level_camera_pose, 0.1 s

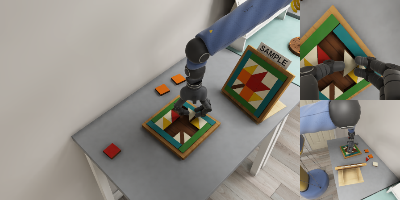R 128 1004 814, 0 100 -1, 100 -1 0, 21, tips 0 -23 159, 15 20 160, -15 20 160. Base. Camera 1045, -4 74 67, 100 6 0
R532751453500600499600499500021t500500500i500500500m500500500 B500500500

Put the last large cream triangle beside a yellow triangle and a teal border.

R532751454501600500600499498006t500504499i500497499m500497499
